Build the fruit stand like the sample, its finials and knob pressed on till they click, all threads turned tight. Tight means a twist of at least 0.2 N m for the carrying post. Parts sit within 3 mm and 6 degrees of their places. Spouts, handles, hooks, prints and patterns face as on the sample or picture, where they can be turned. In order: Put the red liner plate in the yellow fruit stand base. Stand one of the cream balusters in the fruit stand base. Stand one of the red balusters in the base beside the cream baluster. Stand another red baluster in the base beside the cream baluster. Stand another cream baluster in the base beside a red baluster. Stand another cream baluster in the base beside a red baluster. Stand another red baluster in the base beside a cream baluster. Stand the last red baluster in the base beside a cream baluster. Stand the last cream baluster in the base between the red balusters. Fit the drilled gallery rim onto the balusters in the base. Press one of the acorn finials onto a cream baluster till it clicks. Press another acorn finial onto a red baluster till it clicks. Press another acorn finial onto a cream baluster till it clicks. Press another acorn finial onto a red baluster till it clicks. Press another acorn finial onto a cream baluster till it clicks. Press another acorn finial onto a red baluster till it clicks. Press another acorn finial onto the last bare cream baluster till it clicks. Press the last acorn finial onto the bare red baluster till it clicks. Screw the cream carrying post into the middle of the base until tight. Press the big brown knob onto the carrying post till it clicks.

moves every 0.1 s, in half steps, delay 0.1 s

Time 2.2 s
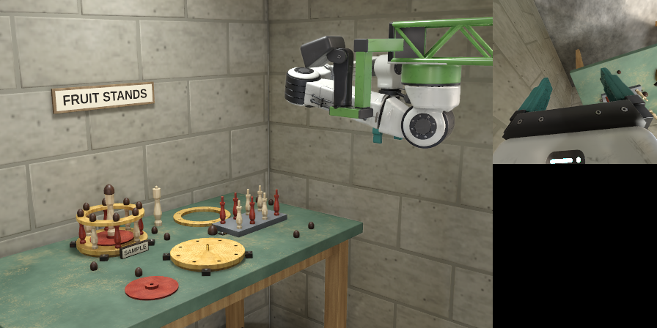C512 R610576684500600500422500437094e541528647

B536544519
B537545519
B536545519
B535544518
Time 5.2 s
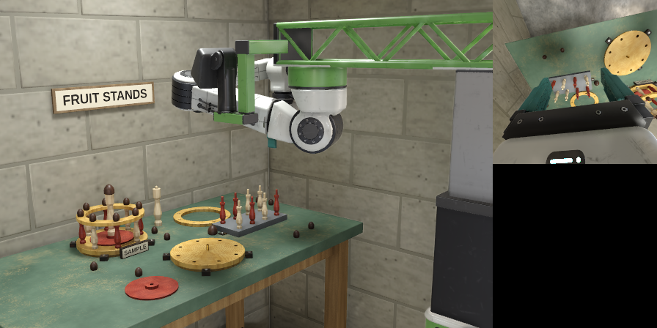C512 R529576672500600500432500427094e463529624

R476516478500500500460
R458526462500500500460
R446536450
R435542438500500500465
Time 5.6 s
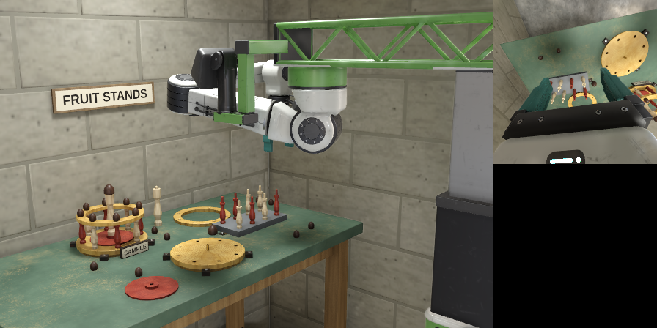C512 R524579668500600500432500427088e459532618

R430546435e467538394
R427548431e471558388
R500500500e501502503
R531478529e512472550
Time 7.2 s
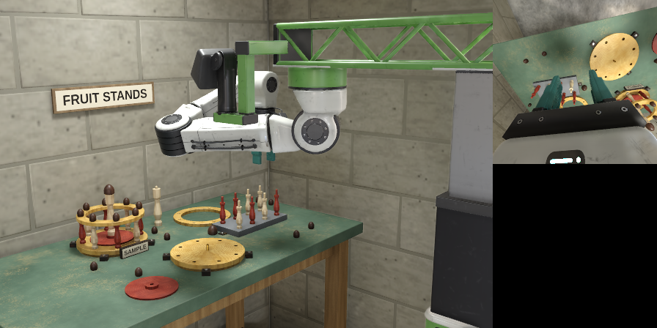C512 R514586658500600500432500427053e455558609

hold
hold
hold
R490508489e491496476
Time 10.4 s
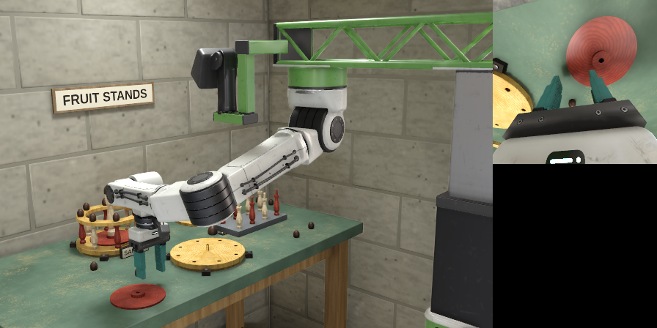C512 R437646588500600500432500427053e481575519

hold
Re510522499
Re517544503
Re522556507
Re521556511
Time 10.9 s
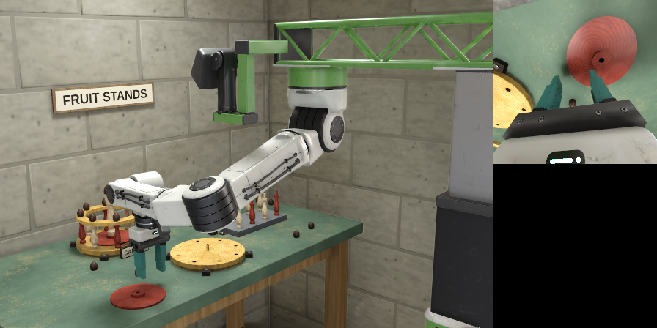C512 R437646588500600500431500427053e483580520

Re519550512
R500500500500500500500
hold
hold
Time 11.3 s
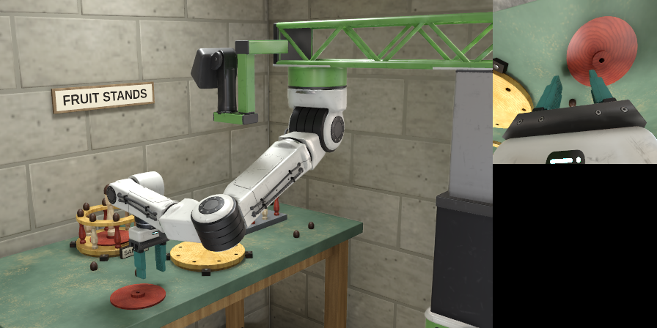C512 R437646588500600500432500427053e486589522

hold
R496492488
R486486473
R476488455
R469496443
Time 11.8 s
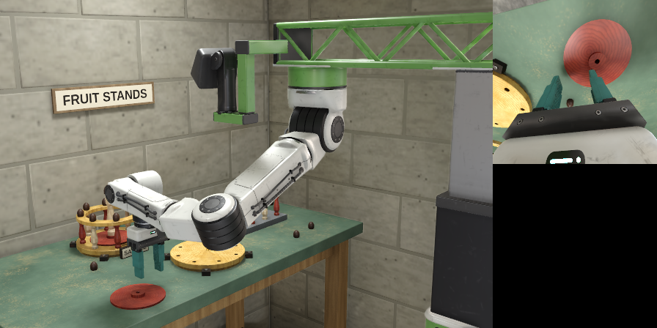C512 R436644585500600500432500427053e487588520

R472504450
R483510466
R493508484
hold
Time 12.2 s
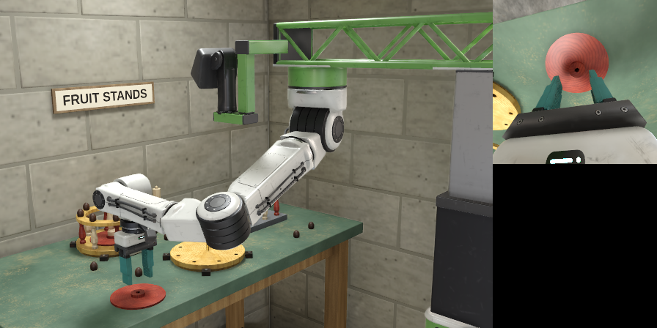C512 R431645576500600500431500427053e489587517

hold
hold
R500514500
R500530500
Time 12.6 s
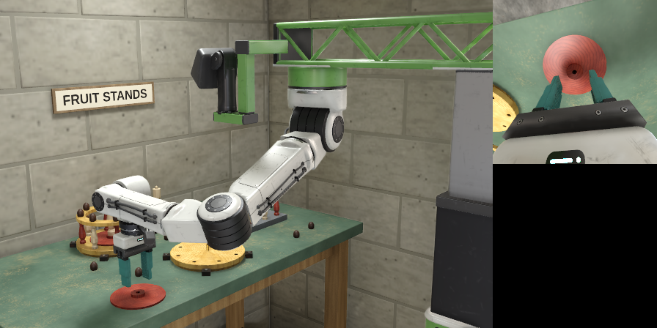C512 R430645575500600500432500427053e490587517

R500540500
R500538500500500500460
R500526500500500500460
R500510500500500500460
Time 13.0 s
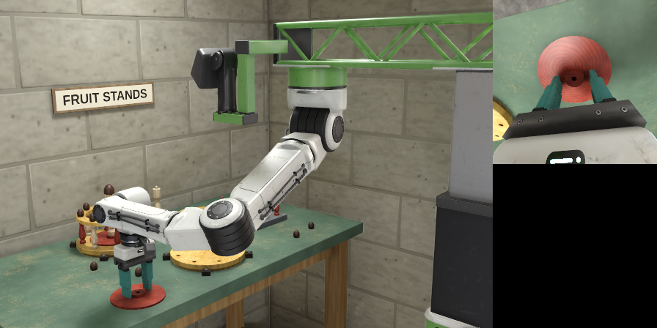C512 R430653575500600500432500427053e491590519

R500502500
R502500501500500500460
R501500503500500500462
hold
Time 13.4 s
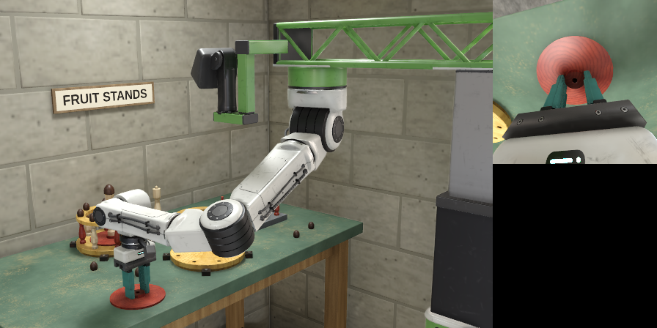C512 R430654575500600500432500427034e491591519

R500500500
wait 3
R502486504
R507470511
R519460533
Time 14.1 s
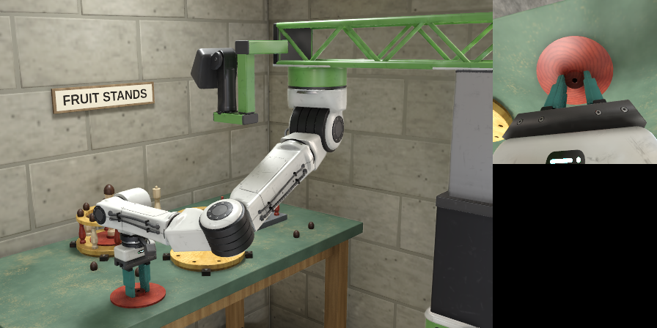C512 R430652576500600500432500427034e491591519

R534460554
R546466573e478496517
R551470584e474500524
R554474590e469506535
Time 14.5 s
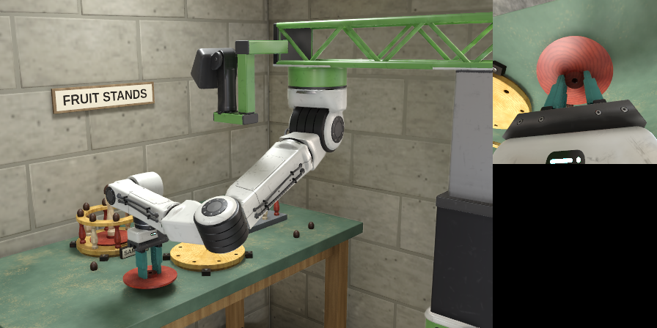C512 R438645588500600500432500427034e488590521

R556478591e467510541
R556480589e463506545
R554480590e452488548
R554482590e447482554
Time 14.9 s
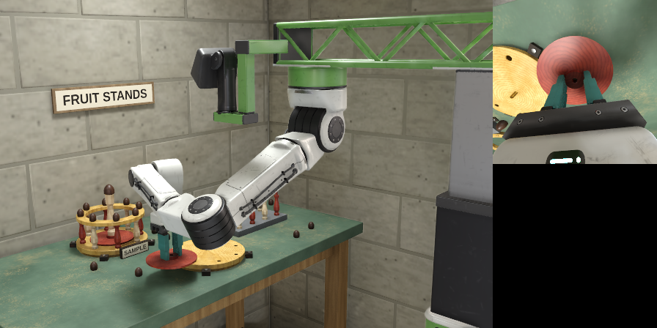C512 R450640607500600500432500427034e481591529

R556484591e451490564
R556486591e448482569
R556488589e451482575
R551496581e462498576
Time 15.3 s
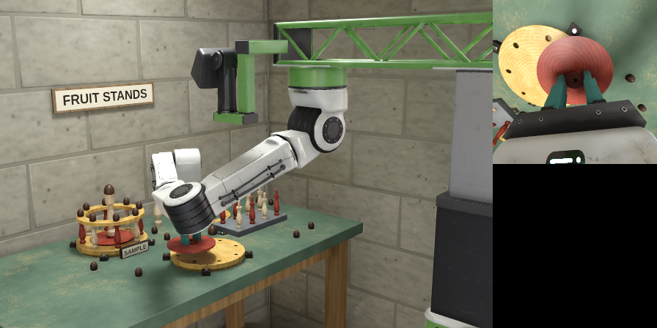C512 R461637626500600500432500427034e469587542

R546504571e477512571
R530512550
R517516529
R507512511
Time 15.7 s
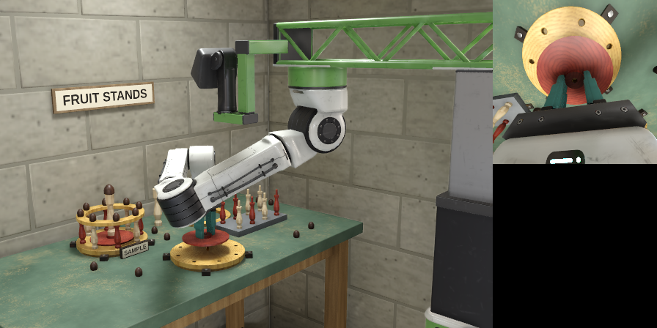C512 R470638639500600500432500427034e464588557

hold
hold
hold
hold
R500512500
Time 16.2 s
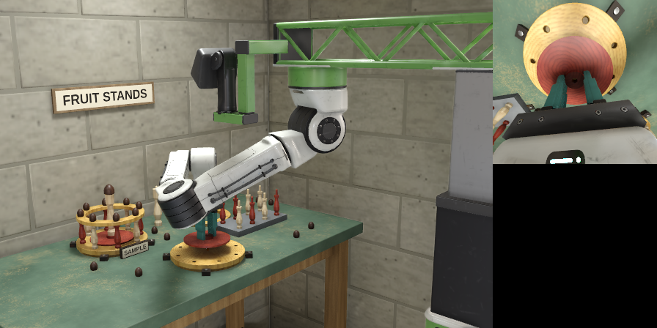C512 R470640640500600500432500427034e464589558

R501526498
R503530499
R501526498
R500524500
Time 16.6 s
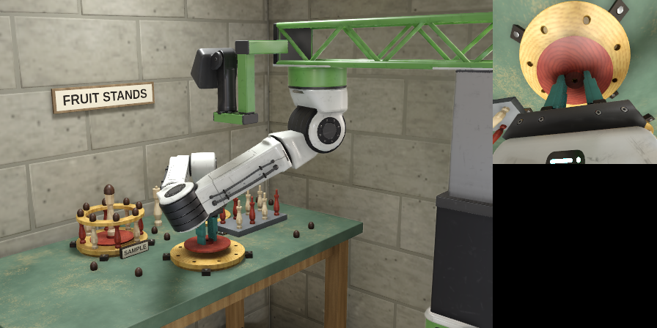C512 R470644640500600500432500427034e465591558

R500522500
R500514500
hold
hold
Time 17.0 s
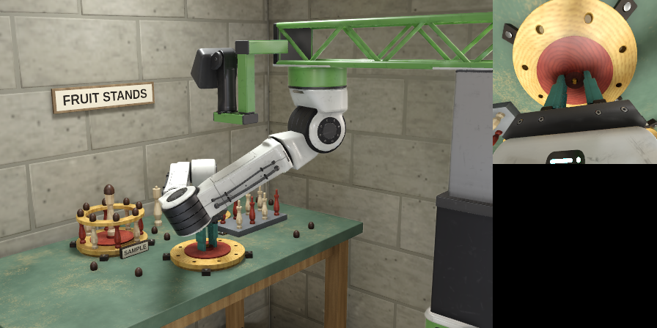C512 R470648640500600500432500427034e466593557

R500502500500500500516
hold
hold
hold
hold
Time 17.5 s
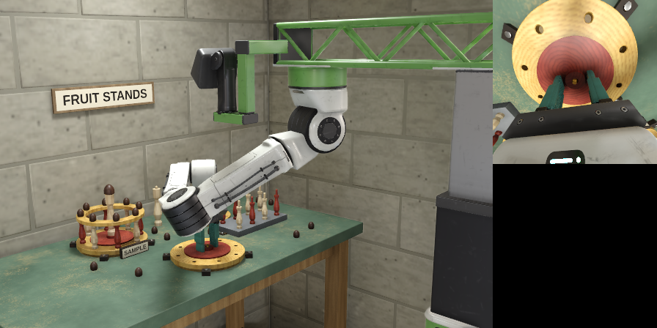C512 R470648640500600500432500427050e466594557

hold
R500492500
R502476501
R505454508
R509434520e472462525
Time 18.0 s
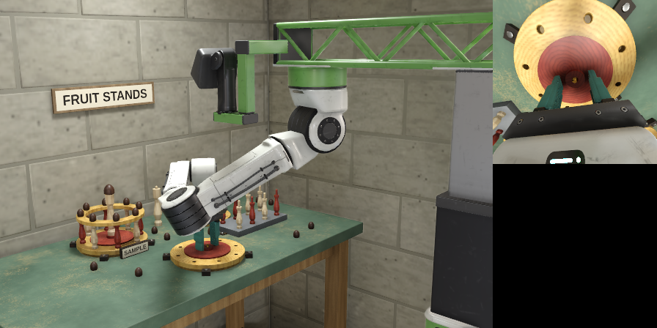C512 R470646640500600500432500427050e466593557

R519426542500500500475e461450551
R526430564e457438577
R535442580e461438596
R538452590e474454606
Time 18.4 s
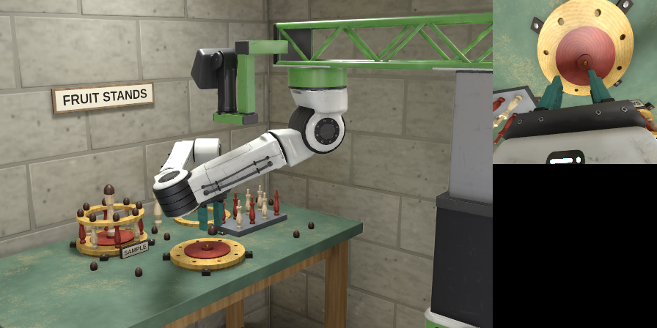C512 R474632648500600500432500427050e459583568

R541464594e488476610
R541470596e499484612
R540476598e507486610
R540478598e513484607
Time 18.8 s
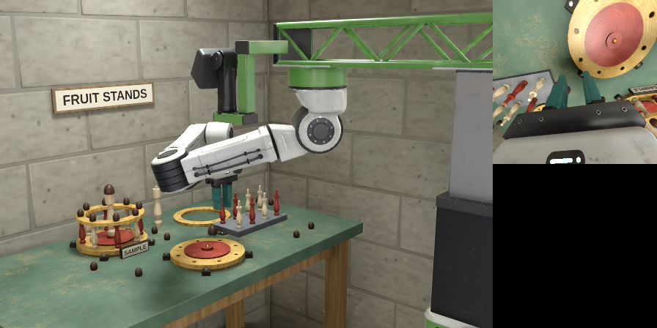C512 R482624668500600500432500427027e455576591

R540484595e519484602
R538492587
R529502567
R517510544
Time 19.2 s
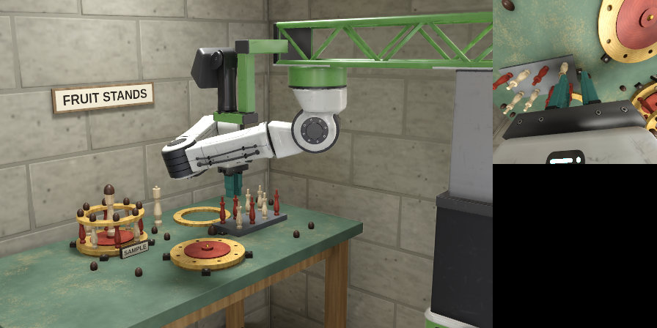C512 R490620688500600500432500427025e459573612

R510512522
hold
hold
hold
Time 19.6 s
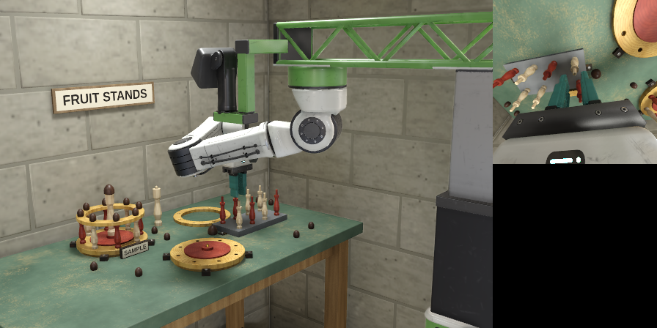C512 R493622694500600500432500427025e461573618

R500500500
R500504500
R501516498
R501530498
R501540498
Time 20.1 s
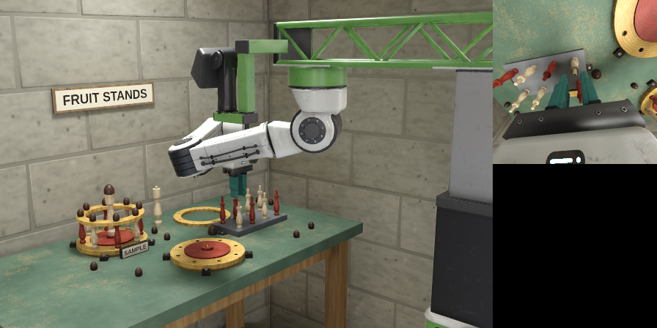C512 R493624694500600500432500427025e462574618

R500540500500500500475
R500526500
R500512500
Re497494501
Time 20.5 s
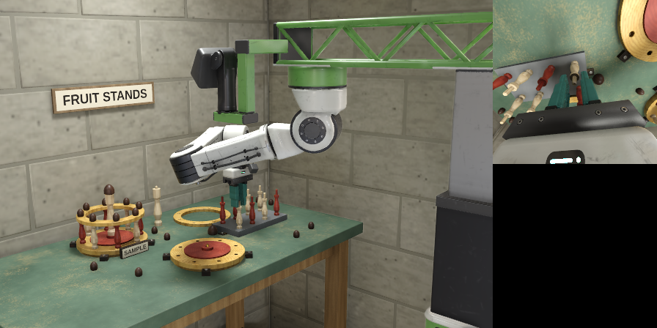C512 R493631694500600500432500427025e463579617

hold
hold
hold
hold
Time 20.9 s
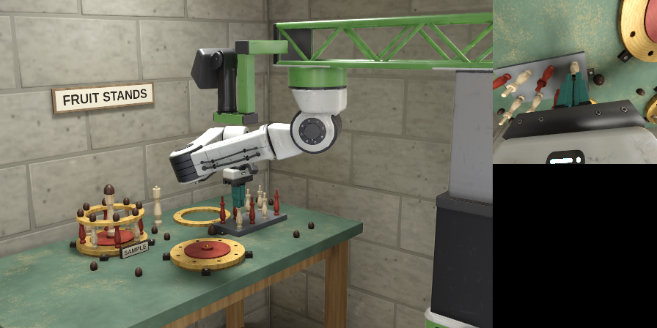C512 R493632694500600500432500427006e462578617

hold
R500484500
R499468497
R493454484
R486452465
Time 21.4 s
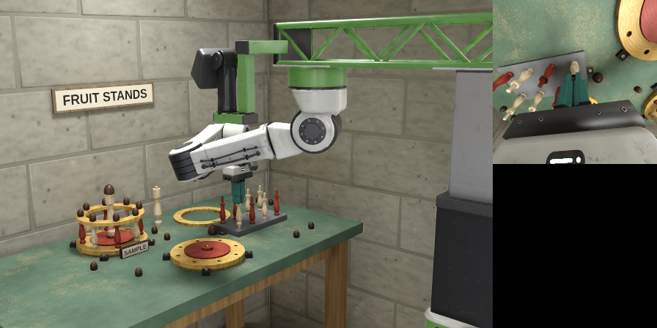C512 R493628693500600500432500427006e462576617

R474458439
R466468418e471484421
R462478406e466462403
R461486403e472464398
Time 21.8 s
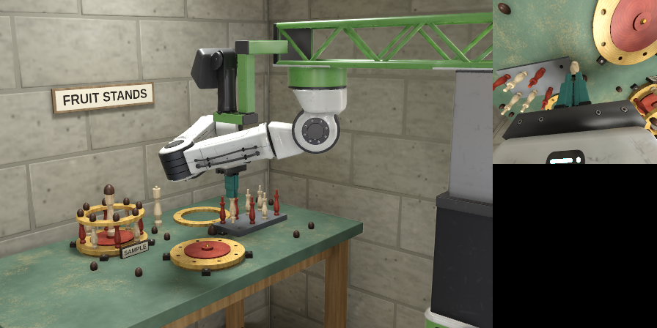C512 R487620680500600501432501427006e457573606

R461492400e485486396
R460496402e494500393
R460498402e500500390
R460498402e507496391
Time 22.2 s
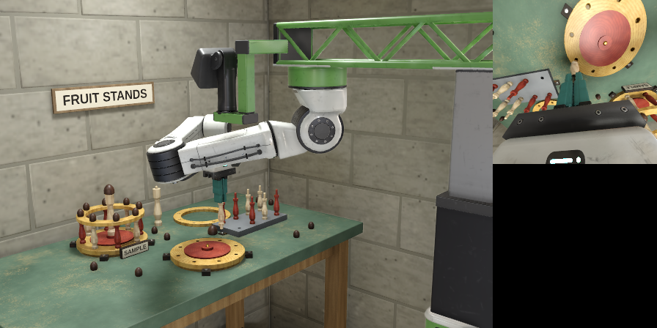C512 R479618659500600501432501427006e453569584

R460500402
R460502402
R461504403
R461508403
